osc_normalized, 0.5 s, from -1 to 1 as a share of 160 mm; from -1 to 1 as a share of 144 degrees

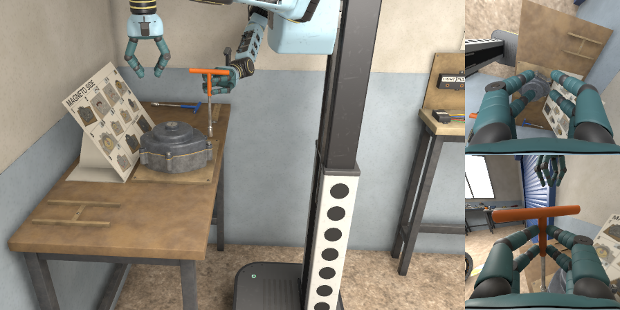R 291 -12 1124, 39 92 2, 92 -39 0, 7, tips 19 -11 130, 19 12 131, -19 12 131, -19 -11 131. L 417 202 1231, 0 0 -100, 97 25 0, 23, tips 19 20 131, 19 -20 131, -19 -20 131, -19 20 131. Base. Camera 155 1162 1520, 5 -88 -47, -100 -6 0

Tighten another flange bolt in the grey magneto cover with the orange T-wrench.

[0.014, 0.001, -0.069, 0.003, 0.000, -0.003, 1.00, 0.000, 0.000, 0.000, 0.000, 0.000, 0.000, 0.000, 0.000, 0.000, 0.000, 0.000, 0.000, 0.000, 0.000, 0.000, 0.000, 0.000, 0.000, 0.59, 0.000, 0.000, 0.000, 0.000, 0.000, 0.000, 0.000, 0.000, 0.000, 0.000, 0.000, 0.000, 0.000, 0.000, 0.000]
